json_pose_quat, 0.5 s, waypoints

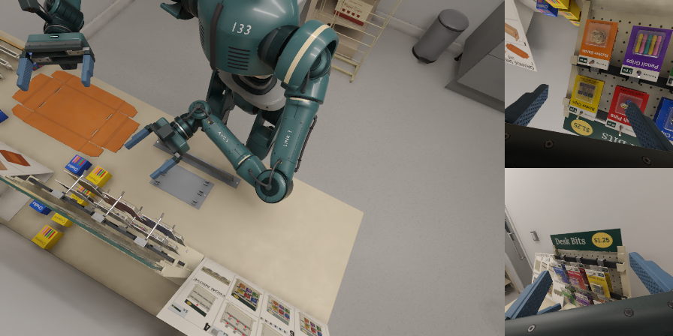R 483 -149 411, 65 76 1, 76 -65 1, 110. L 461 10 212, 98 -13 -13, 13 99 1, 110. Base. Camera 542 391 878, -36 -19 -91, -63 77 9
{"right": {"position": [0.483, -0.149, 0.411], "rotation": [0.295, -0.638, -0.296, -0.647], "gripper": 0.110}, "left": {"position": [0.461, 0.010, 0.212], "rotation": [0.658, 0.051, 0.751, -0.040], "gripper": 0.110}, "base": [0.000, 0.000, 0.000]}

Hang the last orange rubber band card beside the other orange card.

{"done": true}
